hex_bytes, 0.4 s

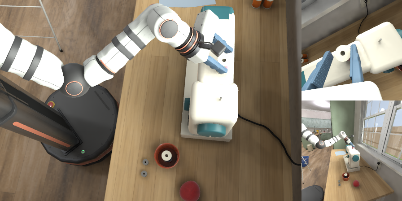R 109 685 319, 67 71 -22, -31 0 -95, 50. Camera 1000, -11 94 32, 99 12 0

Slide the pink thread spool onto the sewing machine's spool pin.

80C82279D800800800544
